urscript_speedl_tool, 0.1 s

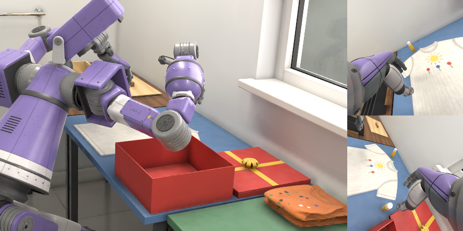R 83 552 1809, 0 100 -1, 37 1 93, 57, tips 15 11 124, 21 82 126, 4 83 125, -12 82 122. L -177 585 2090, 0 100 0, -74 0 -68, 56, tips 15 -11 124, 21 -82 125, 4 -83 125, -12 -82 122. Base. Camera 753, 2 32 95, 100 -6 0

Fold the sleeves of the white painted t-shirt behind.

speedl(in_tool([0.013, 0.093, 0.014, -0.07, 0.03, -0.20]), a=5) # right
rq_move(125) # right
set_thumb([0.000, -0.099, 0.010]) # right
set_index([0.000, 0.036, 0.010]) # right
set_middle([0.000, 0.000, 0.000]) # right
set_ring([0.000, 0.000, 0.000]) # right
speedl(in_tool([0.050, 0.059, 0.012, 0.03, -0.04, 0.47]), a=5) # left
rq_move(125) # left
set_thumb([0.000, 0.099, 0.010]) # left
set_index([0.000, -0.034, 0.007]) # left
set_middle([-0.002, -0.007, 0.010]) # left
set_ring([0.000, 0.000, 0.000]) # left
set_base([0.000, 0.000, 0.00])
